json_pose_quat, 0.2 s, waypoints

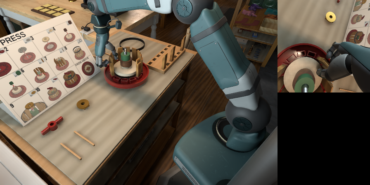R 587 164 123, 1 -60 -80, -2 80 -60, 22, tips 16 41 123, 23 78 95, 4 79 100. Base. Camera -62 453 572, 61 -40 -68, -54 -84 0
{"arm": {"position": [0.587, 0.164, 0.123], "rotation": [0.003, -0.010, 0.948, -0.318], "gripper": 0.022, "thumb": [0.016, 0.041, 0.123], "index": [0.023, 0.078, 0.095], "middle": [0.004, 0.079, 0.100]}, "base": [0.000, 0.000, 0.000]}

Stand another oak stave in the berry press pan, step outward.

{"arm": {"position": [0.583, 0.156, 0.163], "rotation": [-0.004, 0.011, 0.948, -0.318], "gripper": 0.023}}
